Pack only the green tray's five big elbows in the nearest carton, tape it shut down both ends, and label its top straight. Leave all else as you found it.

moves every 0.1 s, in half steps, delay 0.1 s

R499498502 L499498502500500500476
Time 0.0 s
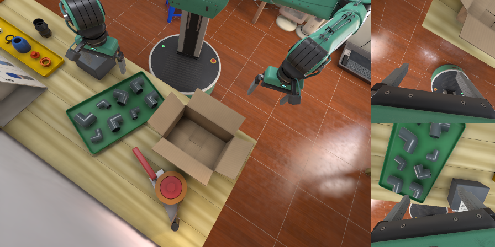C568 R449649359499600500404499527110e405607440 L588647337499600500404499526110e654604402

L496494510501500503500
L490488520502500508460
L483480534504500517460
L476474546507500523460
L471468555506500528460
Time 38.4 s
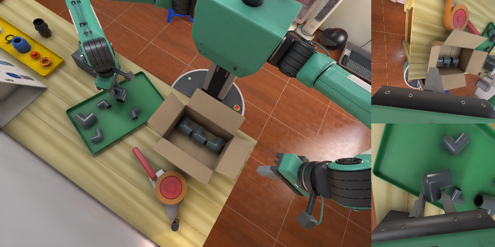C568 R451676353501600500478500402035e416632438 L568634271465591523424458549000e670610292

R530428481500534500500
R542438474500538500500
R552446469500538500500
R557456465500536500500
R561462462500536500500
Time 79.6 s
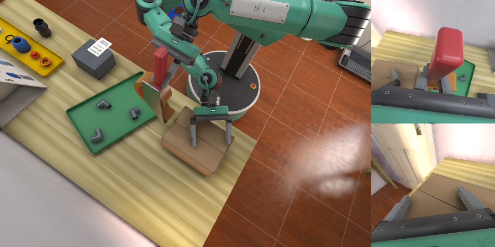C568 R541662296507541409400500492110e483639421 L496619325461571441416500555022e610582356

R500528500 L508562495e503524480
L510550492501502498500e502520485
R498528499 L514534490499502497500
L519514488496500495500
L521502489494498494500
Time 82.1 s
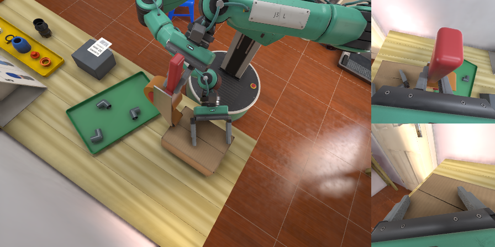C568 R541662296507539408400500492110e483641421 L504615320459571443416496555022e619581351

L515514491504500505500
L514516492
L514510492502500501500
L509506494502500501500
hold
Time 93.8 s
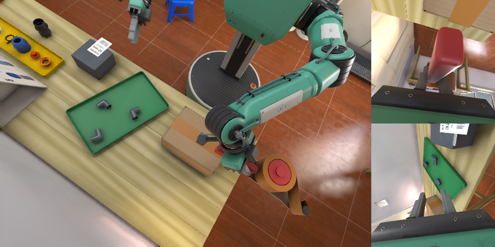C568 R467651391480546413510589545034e461639529 L564644273556576466550502587022e615603340

L499500502497508489500
L503498502499504494500
L505496503498502496500
L503496502498500496500
hold
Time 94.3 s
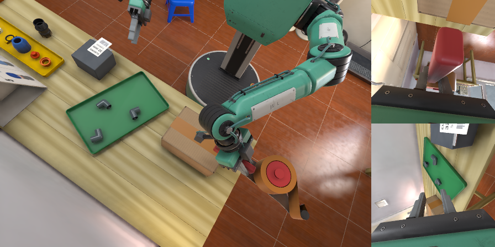C568 R467651391480546413510589545034e461639529 L564645273559571461555500584022e613603341

hold
hold
L506496501499500497500 B502501496
B509505484
B518511466
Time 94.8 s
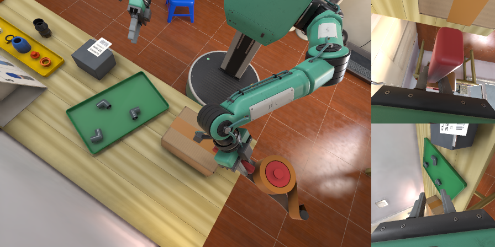C568 R466651392479546414511589544034e461639529 L562645273559571461555500583022e612603341

B527516451
B533519441
B536520435
B536520434
B533518439
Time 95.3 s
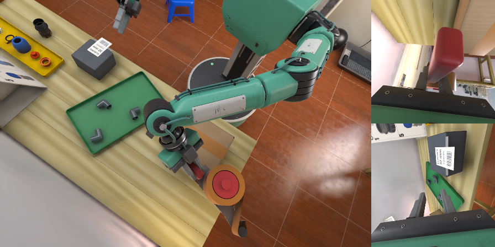C568 R451651405462546420520589541034e472639540 L521645269550571450571499570022e586603327

B527515450
B519511464
B510506482
R506494501499500502500
hold
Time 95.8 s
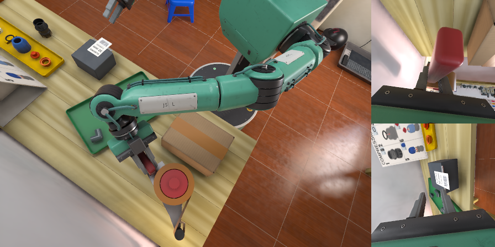C568 R442651416451546425525589538034e484639548 L492645272543571444580499560022e562603319

hold
hold
hold
hold
hold
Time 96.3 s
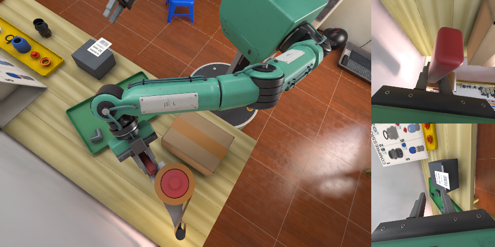C568 R442651416451545425525589538034e483639548 L493645272543571444580499560022e562603319

R503506502 L503518502
R503516502 L503546502
R504522500 L503578499
R504520500 L503594499
R503520502 L504606500e493552493
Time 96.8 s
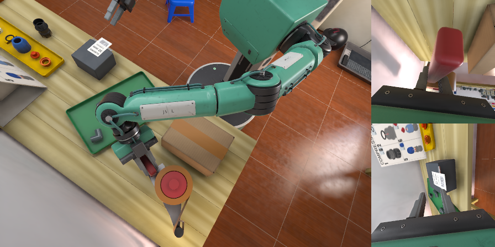C568 R442655416451545425525589538034e484639548 L493657272543571444580500560022e562607317

R505518503 L503602502497502498500e489550498
L503584502e490546501
R503502502 L503566502498500499500e491542504
L504544500e490534505
L504532500500500500523e490526505
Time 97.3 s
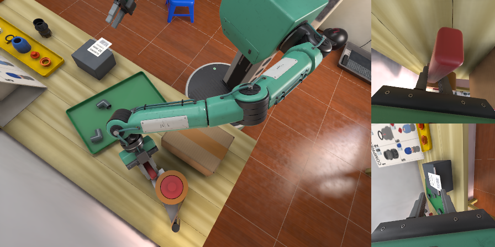C568 R443659416451545425525589538034e485639549 L493681272542571443580500560022e560619315

L503512499
hold
hold
hold
hold
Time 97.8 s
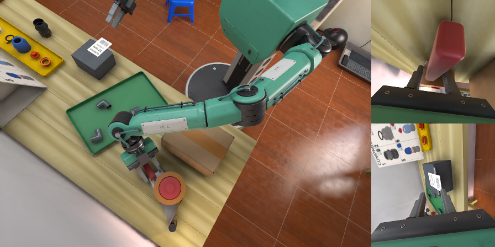C568 R443658417451545425525589538034e485640549 L493684272542571443580500560045e560622315

hold
R499512490 L504478500
R495526481500502500500 L504454500
R492534474 L503428499
R487534471500502500500 L506412501499498502500
R486528470 L516410505500490504500e509454505
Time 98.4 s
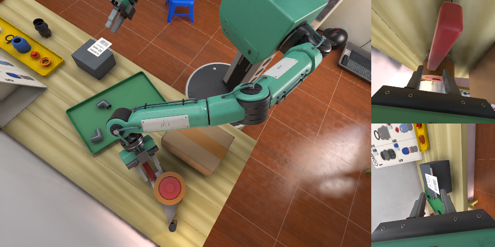C568 R441663413451545426525589538034e482642546 L493676272542571443580500559045e561617315

R486516470 L527420510501482510500
R485508472 L537434513500474514500
R487506475500500500466 L542444516500470514500
R494502487 L543450517500468514500
L542452516500470514500
